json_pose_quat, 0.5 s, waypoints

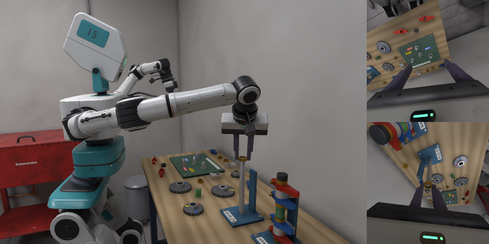R 608 -340 225, 14 48 -87, -96 29 0, 26. L 406 210 302, 24 0 -97, -1 100 0, 110. Base. Camera 374 -1059 491, 5 98 -20, 100 -6 -3
{"right": {"position": [0.608, -0.340, 0.225], "rotation": [0.205, -0.575, 0.777, 0.154], "gripper": 0.026}, "left": {"position": [0.406, 0.210, 0.302], "rotation": [0.122, -0.004, 0.993, -0.002], "gripper": 0.110}, "base": [0.000, 0.000, 0.000]}

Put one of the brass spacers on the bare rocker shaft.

{"right": {"position": [0.608, -0.340, 0.078], "gripper": 0.000}}
